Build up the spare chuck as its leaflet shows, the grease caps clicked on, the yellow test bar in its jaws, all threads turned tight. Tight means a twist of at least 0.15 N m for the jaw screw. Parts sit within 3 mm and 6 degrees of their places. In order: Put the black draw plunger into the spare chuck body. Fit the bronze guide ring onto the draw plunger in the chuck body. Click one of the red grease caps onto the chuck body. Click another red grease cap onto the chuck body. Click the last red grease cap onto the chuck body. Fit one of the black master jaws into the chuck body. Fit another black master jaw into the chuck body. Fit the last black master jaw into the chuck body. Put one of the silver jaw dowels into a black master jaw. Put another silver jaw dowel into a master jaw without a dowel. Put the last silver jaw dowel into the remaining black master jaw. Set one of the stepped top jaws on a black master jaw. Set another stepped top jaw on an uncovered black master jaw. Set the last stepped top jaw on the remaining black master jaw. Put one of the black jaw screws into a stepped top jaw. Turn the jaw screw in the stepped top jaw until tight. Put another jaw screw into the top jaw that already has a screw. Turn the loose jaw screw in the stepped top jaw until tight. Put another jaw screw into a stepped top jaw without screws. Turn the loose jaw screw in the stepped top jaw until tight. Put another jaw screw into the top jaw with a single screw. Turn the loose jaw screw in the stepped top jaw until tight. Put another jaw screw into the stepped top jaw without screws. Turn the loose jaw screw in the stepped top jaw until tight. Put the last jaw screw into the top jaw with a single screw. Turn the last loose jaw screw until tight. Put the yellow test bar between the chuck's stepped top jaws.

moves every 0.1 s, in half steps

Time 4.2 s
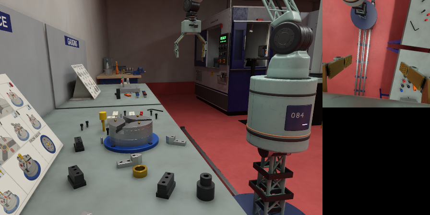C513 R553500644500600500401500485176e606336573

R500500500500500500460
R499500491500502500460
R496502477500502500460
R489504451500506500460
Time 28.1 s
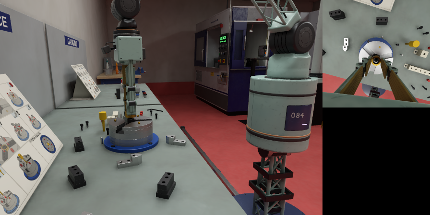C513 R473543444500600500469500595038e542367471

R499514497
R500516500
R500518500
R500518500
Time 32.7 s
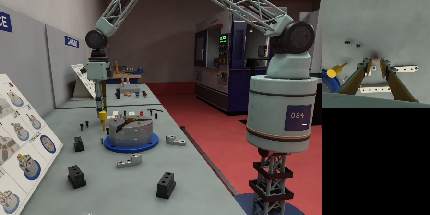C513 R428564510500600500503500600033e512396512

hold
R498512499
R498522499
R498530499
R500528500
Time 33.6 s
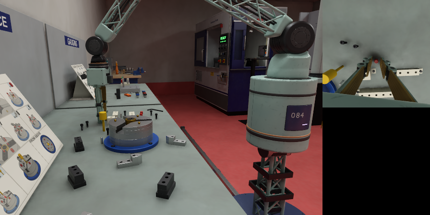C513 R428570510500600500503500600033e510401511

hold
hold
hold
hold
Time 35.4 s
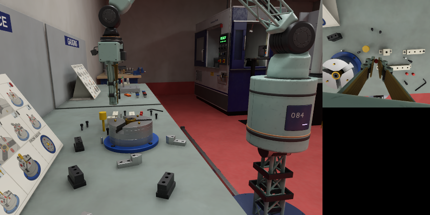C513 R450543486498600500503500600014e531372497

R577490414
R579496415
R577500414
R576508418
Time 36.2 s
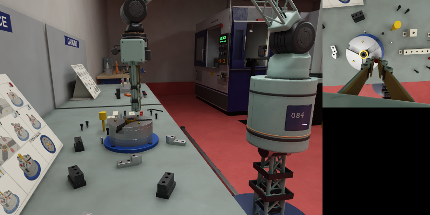C513 R477544457499600501503499600014e543364478

hold
hold
R500500500
hold
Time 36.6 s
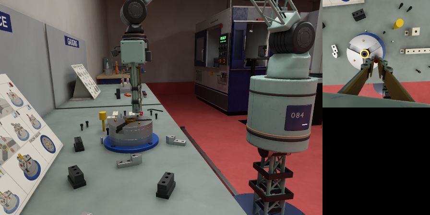C513 R478545457500600500503500600014e543365478

hold
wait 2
R500506500
R500514500
R500520500
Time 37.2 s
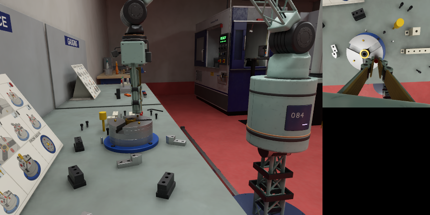C513 R478546457500600500503500600014e542365478

R500520500
R500518500
R500516500
R500512500
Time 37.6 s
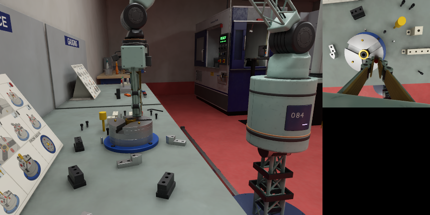C513 R478549457500600500503500600015e540367477

R500510500
R500506500
R500502500
R500498500
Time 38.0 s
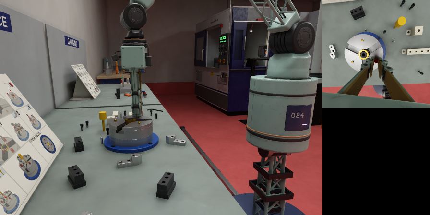C513 R478549457500600500503500600014e540367477

R500494500
hold
hold
R500496500
R500498500500500500511
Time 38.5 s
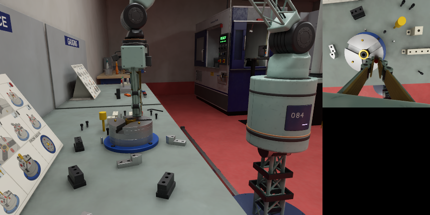C513 R478549457500600500503500600014e540367477

hold
hold
hold
hold
R500502500
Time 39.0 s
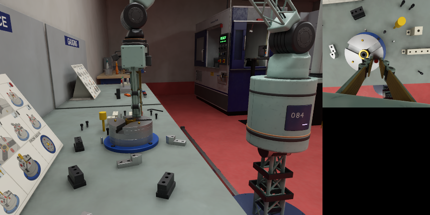C513 R478549457500600500503500600026e541367477

hold
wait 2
R500488500
R499474502500502500507
R499468514500506500500
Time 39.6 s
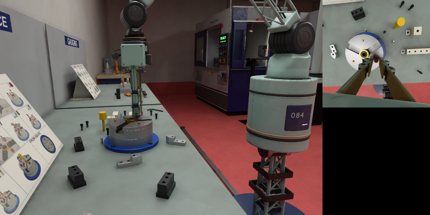C513 R478547457500600500504500600026e542366478

R497474533500510500500
R496486563500520500500
R496494591500528500500
R494502607500532500500
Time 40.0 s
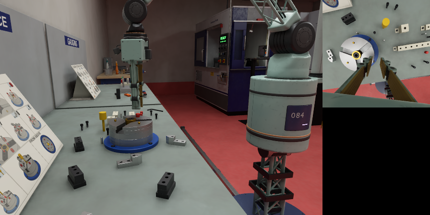C513 R477543468500600499517501599033e543362486

R494508612501534498500
R495512610503536499500
R495518610503536499500
R495520610503536499500
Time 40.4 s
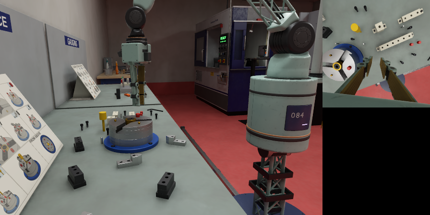C513 R476546491500600499541501591033e540362500

R492522611504534500500
R493522609504534501500
R494524607504534501500
R495526610504534500500
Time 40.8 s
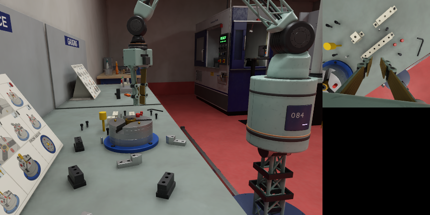C513 R475550514500600498563501578033e536365515

R494528607504534500500
R494530607504534501500
R495534605504534501500
R495536599502530501500
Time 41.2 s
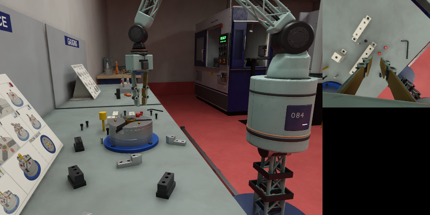C513 R473557537500600499580501560033e533370530

R496536587503526499500
R497532561504520500500
R497526533504512501500
R499514513
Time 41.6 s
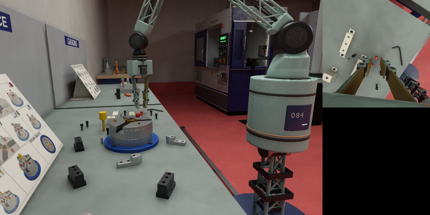C513 R473563550501600498588500547033e529376539

R500506504504500501500
hold
hold
hold
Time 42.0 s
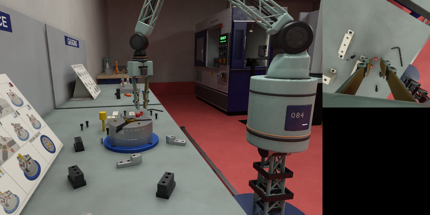C513 R473564551500600500588500547033e529376539

hold
hold
R498510499
R498520499
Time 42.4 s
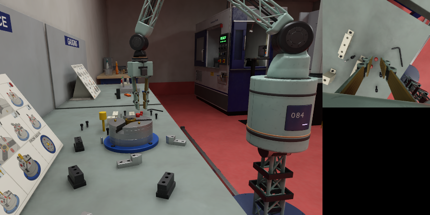C513 R473565551500600500588500547033e529377539

R498528499
R500528500
R502522501
R500514500
